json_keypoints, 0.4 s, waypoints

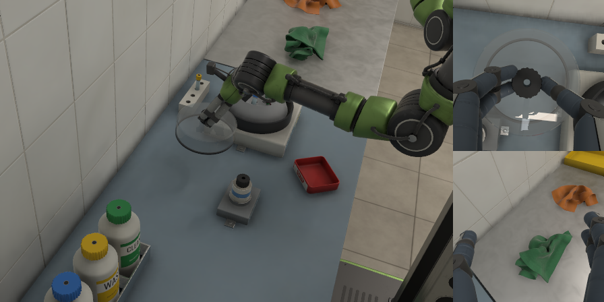R 453 -606 355, 60 -59 -54, -72 -69 -4, 126, tips 0 -75 146, 12 74 147, -12 74 147. L 596 79 166, 50 1 -87, 2 -100 0, 26, tips 0 21 144, 12 -21 146, -12 -23 146. Base. Camera 295 1102 973, 18 -74 -65, -94 -32 11
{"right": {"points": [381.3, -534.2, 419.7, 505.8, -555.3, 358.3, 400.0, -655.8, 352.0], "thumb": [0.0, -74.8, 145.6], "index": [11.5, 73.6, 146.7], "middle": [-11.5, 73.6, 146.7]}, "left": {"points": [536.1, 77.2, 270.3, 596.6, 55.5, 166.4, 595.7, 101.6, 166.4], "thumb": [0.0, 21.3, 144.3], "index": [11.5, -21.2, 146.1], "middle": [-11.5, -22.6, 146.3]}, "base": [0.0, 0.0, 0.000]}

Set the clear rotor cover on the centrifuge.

{"right": {"points": [381.0, -534.1, 424.4, 505.6, -555.3, 363.0, 399.7, -655.7, 356.7]}, "left": {"points": [522.3, 20.7, 328.1, 582.9, 16.3, 223.4, 577.6, 47.3, 223.8], "thumb": [0.0, -4.5, 133.3], "index": [11.5, -0.3, 138.1], "middle": [-11.5, 0.4, 137.3]}, "base": [-0.2, 0.1, 0.000]}
